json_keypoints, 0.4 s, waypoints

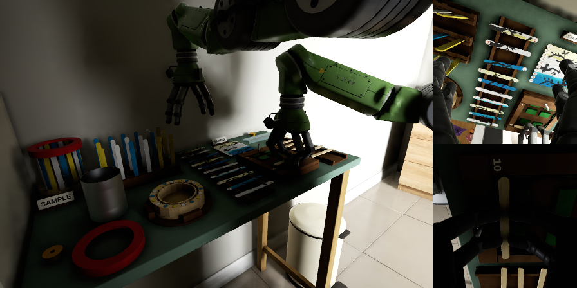R 357 -22 27, 0 -1 -100, 100 3 0, 6, tips 18 -10 130, 18 11 131, -18 11 130, -18 -11 131. L 588 152 147, 0 0 -100, 32 -95 0, 126, tips 18 74 147, 18 -74 147, -18 -74 147, -18 74 147. Base. Camera -18 440 280, 81 -50 -33, -54 -84 -4
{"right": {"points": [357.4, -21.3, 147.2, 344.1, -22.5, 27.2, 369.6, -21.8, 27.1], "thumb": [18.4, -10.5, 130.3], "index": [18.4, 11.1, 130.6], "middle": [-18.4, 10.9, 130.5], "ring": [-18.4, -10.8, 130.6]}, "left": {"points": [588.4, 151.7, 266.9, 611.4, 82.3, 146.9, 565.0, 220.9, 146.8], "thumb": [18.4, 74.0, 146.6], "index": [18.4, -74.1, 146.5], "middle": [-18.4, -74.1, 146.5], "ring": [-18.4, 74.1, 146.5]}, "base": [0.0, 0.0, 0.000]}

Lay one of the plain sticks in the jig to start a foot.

{"right": {"points": [357.2, -22.0, 146.6, 343.3, -23.0, 26.6, 370.5, -22.3, 26.5], "thumb": [18.4, -12.0, 130.3], "index": [18.4, 12.1, 130.5], "middle": [-18.4, 11.9, 130.5], "ring": [-18.4, -12.3, 130.6]}, "left": {"points": [588.2, 151.7, 266.9, 611.3, 82.4, 146.9, 564.9, 220.9, 146.8]}, "base": [-0.1, 0.0, 0.000]}
